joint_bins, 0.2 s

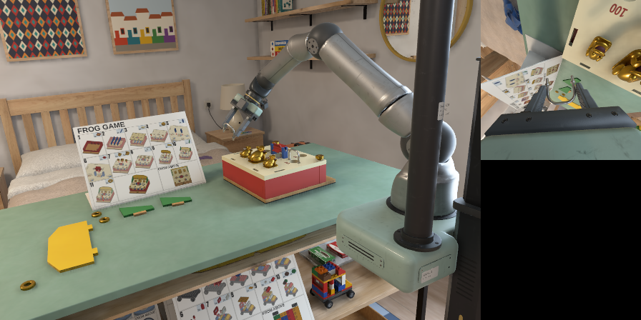R joints -15 45 -17 71 58 64 38, 709 198 210, 17 62 -76, -83 -32 -45, 59. Torso joints 506. Base. Camera -525 755 502, 86 -41 -29, -45 -89 -7

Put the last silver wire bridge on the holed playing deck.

147 137 129 116 131 159 157 107 128 128 128 128
